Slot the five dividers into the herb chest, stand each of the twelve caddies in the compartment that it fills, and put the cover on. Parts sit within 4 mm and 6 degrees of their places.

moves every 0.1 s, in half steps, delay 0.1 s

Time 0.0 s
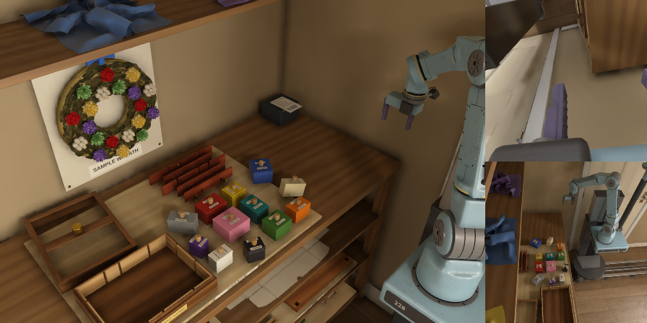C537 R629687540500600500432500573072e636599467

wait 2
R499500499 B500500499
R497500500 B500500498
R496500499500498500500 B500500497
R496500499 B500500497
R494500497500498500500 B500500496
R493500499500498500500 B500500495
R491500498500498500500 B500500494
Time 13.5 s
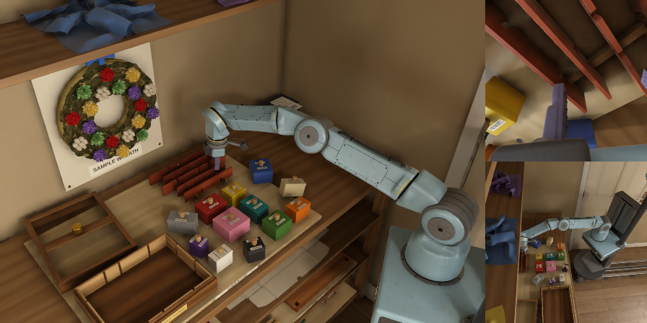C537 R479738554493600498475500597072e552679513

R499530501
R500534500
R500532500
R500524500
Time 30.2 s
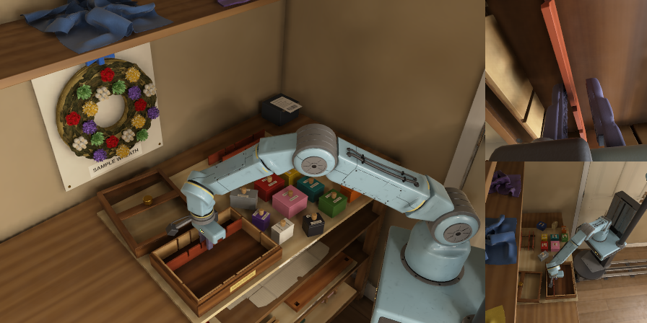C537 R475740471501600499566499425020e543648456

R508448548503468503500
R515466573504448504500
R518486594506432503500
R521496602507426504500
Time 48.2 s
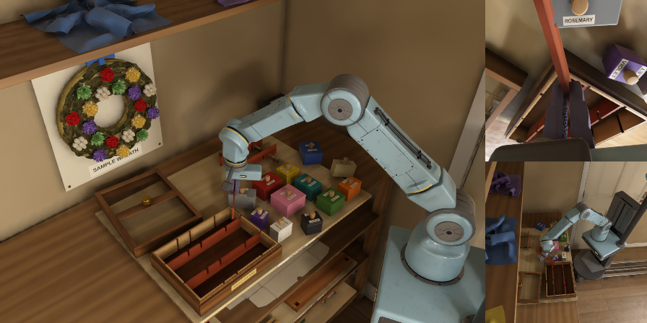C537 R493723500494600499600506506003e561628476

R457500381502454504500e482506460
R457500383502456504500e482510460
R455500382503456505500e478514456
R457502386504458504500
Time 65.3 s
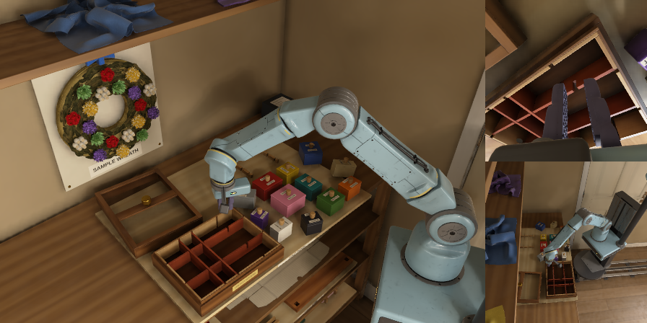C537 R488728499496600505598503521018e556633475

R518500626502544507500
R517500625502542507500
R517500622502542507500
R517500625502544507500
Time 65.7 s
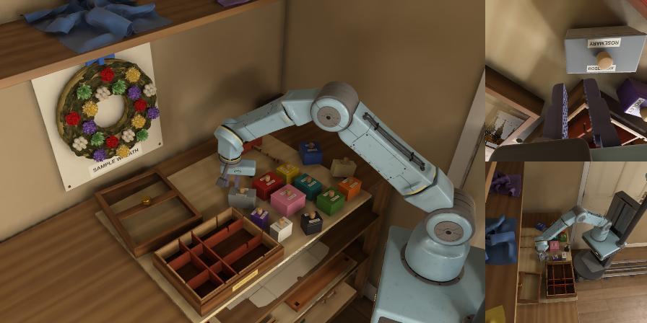C537 R492728523494599508599507492018e558635484

R517500628500542508500
R517500628500542508500
R517500625500542508500
R518500626500542508500
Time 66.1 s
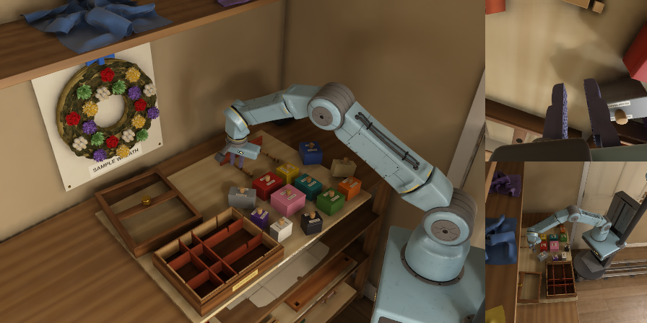C537 R496728554491599511590513458018e558645499

R517504622500542508500
R515508615500538508500
R511516607500534508500
R508526593500530508500
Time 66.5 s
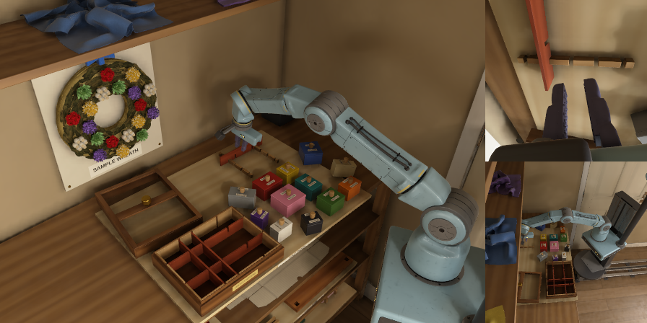C537 R500730579488598514573518434018e559660513

R502532566500520506500
R499532537500510503500
R498524517
hold
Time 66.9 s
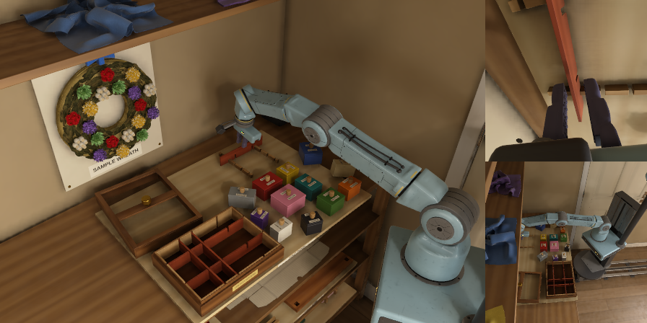C537 R500736589487598515565520427018e560673520

R500502500500500500500
hold
hold
R496514502
R495528503
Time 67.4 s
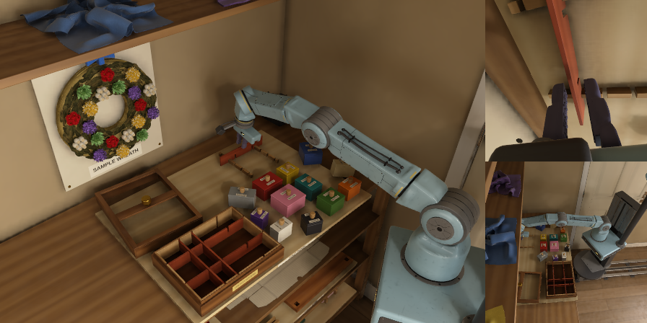C537 R500736589487598515565520427018e560674521

R496534504
R499526501
R500514500
hold
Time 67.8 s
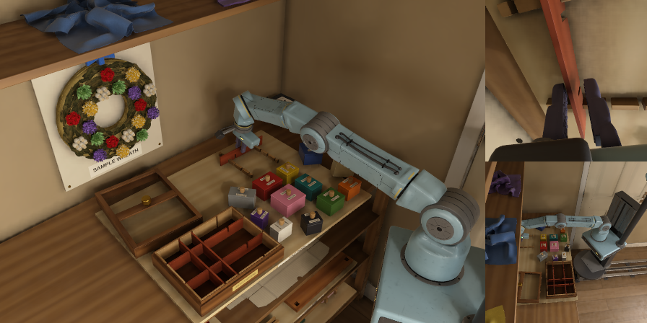C537 R499743589487598515565520427018e560679522

hold
R500500500500500500482
hold
hold
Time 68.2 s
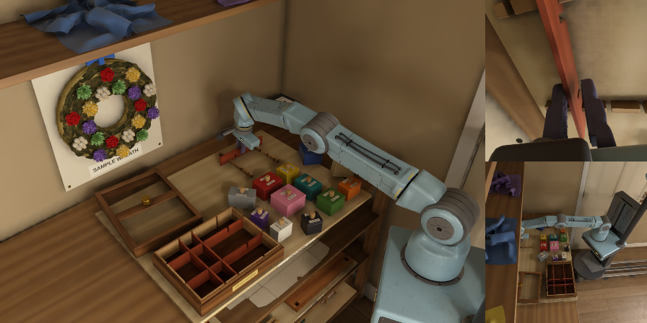C537 R499743589487598515565520427007e560679522

hold
hold
hold
R496496504
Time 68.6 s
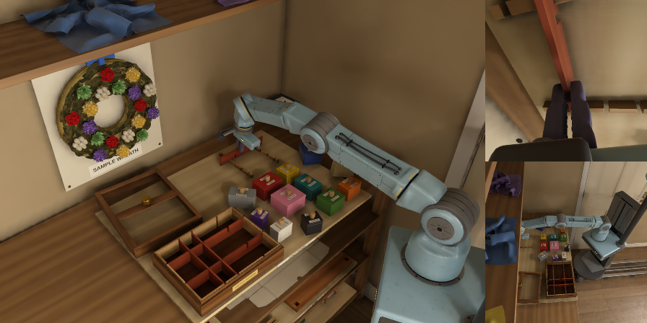C537 R500743589488598514565518426004e560679522

R495488506
R493478507
R493462507504500504500
R493444505
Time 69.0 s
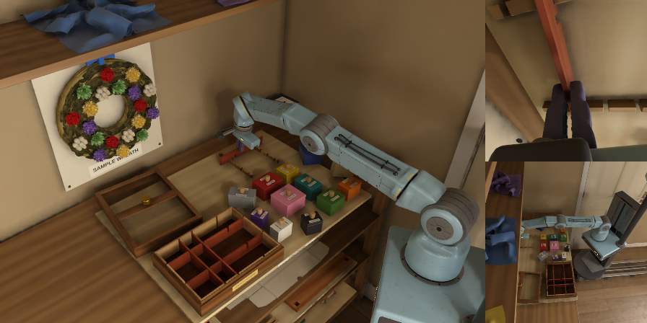C537 R500740589489599513565517426004e560679522

R493432499504498504500
R498428485500494500500
R501438463501486499500
R501462445501478496500
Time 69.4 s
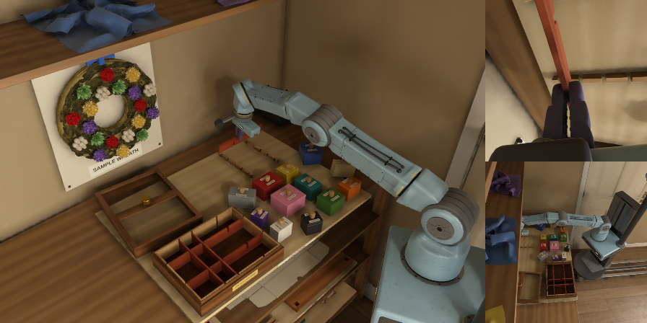C537 R499727587487598515567520429003e560671520

R502474432500476494500
R504480415500468494500
R503488395500460494500e514408443
R503494379501456493500e517414442
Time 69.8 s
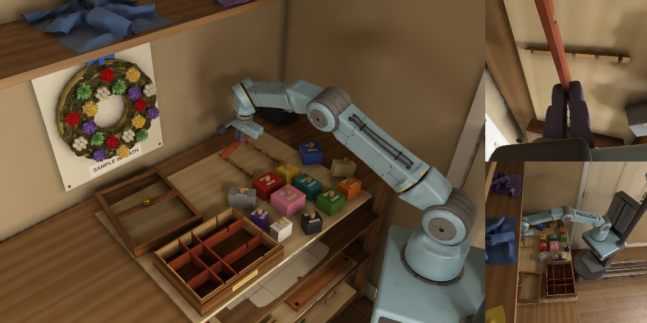C537 R499722568487598512584517449003e562647506

R503498374501454493500e517424440
R505500375500452494500
R504500372500452494500
R504500372500452494500
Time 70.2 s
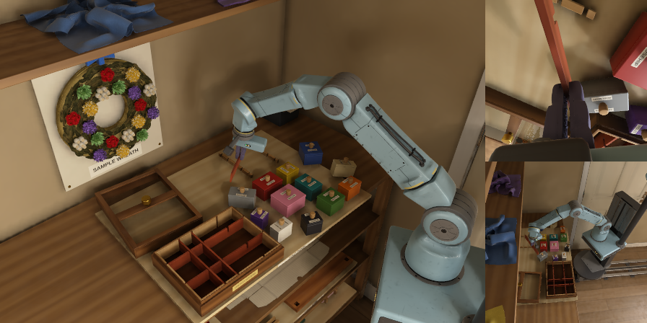C537 R500721540487599508597514482003e565632494

R502500372501452496500
R503500374501450496500
R504500372501452496500
R504500372500452497500
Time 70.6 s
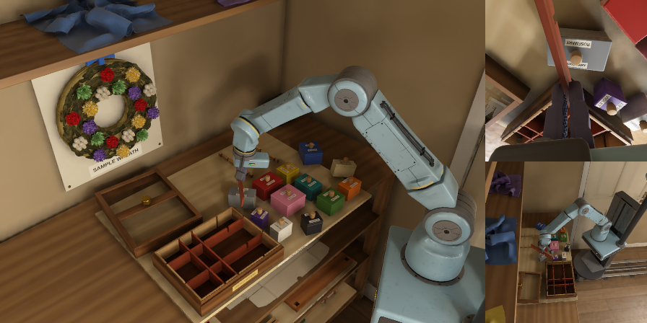C537 R500721512488599505598511519003e568624482

R503500377500452497500
R502502378500452497500
R501504382499456499500
R503506395499462499500
